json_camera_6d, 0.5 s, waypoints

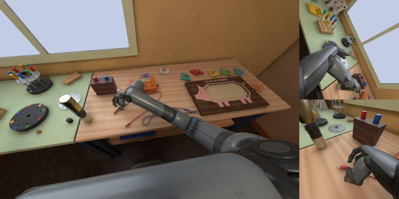R -211 56 662, -31 86 40, -69 -49 53, 8, tips 17 29 107, 25 64 109, 6 44 75, -13 40 67. L -551 53 263, 48 -58 65, 83 6 -56, 96, tips 17 13 122, 29 -106 124, 6 -107 125, -18 -107 121. Base. Head -9 53. Camera 601, 0 -60 -80
{"right": {"position": [-0.211, 0.056, 0.662], "rotation": [-0.660, 0.114, -0.743, -0.686, -0.495, 0.533], "gripper": 0.008, "thumb": [0.017, 0.029, 0.107], "index": [0.025, 0.064, 0.109], "middle": [0.006, 0.044, 0.075], "ring": [-0.013, 0.040, 0.067]}, "left": {"position": [-0.551, 0.053, 0.263], "rotation": [-0.287, -0.811, -0.510, 0.828, 0.058, -0.558], "gripper": 0.096, "thumb": [0.017, 0.013, 0.122], "index": [0.029, -0.106, 0.124], "middle": [0.006, -0.107, 0.125], "ring": [-0.018, -0.107, 0.121]}, "base": [0.000, 0.000, 0.000], "head": [-0.157, 0.932]}

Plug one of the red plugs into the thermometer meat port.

{"right": {"position": [-0.224, 0.081, 0.684], "rotation": [-0.706, 0.316, -0.634, -0.686, -0.527, 0.501], "gripper": 0.009, "thumb": [0.018, 0.028, 0.108], "index": [0.025, 0.064, 0.109], "middle": [0.006, 0.044, 0.075], "ring": [-0.013, 0.040, 0.066]}, "left": {"position": [-0.551, 0.054, 0.263], "rotation": [-0.287, -0.811, -0.510, 0.827, 0.058, -0.559], "gripper": 0.096, "thumb": [0.017, 0.013, 0.122], "index": [0.029, -0.106, 0.124], "middle": [0.006, -0.107, 0.125], "ring": [-0.018, -0.107, 0.121]}, "base": [0.000, 0.000, 0.000], "head": [-0.157, 0.931]}
